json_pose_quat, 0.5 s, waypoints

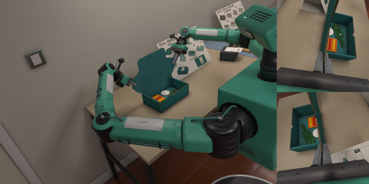R 715 -213 946, -2 68 -74, 100 -1 -4, 2. L 714 122 943, -2 -69 -73, -100 0 4, 2. Base. Camera -179 680 1543, 71 -46 -53, -62 -77 -17
{"right": {"position": [0.715, -0.213, 0.946], "rotation": [0.268, -0.666, -0.651, -0.246], "gripper": 0.002}, "left": {"position": [0.714, 0.122, 0.943], "rotation": [0.272, 0.664, -0.651, 0.249], "gripper": 0.002}, "base": [0.000, 0.000, 0.000]}

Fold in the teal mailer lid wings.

{"right": {"position": [0.684, -0.202, 0.946], "rotation": [0.165, -0.836, -0.416, -0.319], "gripper": 0.001}, "left": {"position": [0.682, 0.112, 0.943], "rotation": [0.168, 0.836, -0.417, 0.314], "gripper": 0.000}}
